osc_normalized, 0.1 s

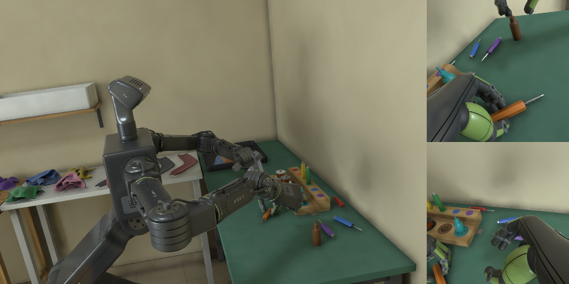R 472 -284 122, 13 62 -77, 98 -20 0, 35, tips 15 22 124, 24 72 126, 6 71 125, -10 40 66, -22 39 59. L 470 -126 17, -15 -21 -97, -71 70 -5, 15, tips 15 -31 124, 24 -61 125, 6 -62 126, -10 -40 66, -22 -39 60. Base. Camera 55 -1254 663, 20 94 -29, 96 -24 -12

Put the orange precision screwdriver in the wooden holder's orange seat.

[0.000, 0.000, 0.000, 0.000, 0.000, 0.000, 0.27, 0.000, 0.000, 0.000, 0.000, 0.000, 0.000, 0.000, 0.000, 0.000, 0.000, 0.000, 0.000, 0.000, 0.000, 0.000, 0.000, 0.000, 0.000, 0.000, 0.000, 0.000, 1.00, 0.000, 0.000, 0.000, 0.000, 0.000, 0.000, 0.000, 0.000, 0.000, 0.000, 0.000, 0.000, 0.000, 0.000, 0.000, 0.000, 0.000, 0.000]
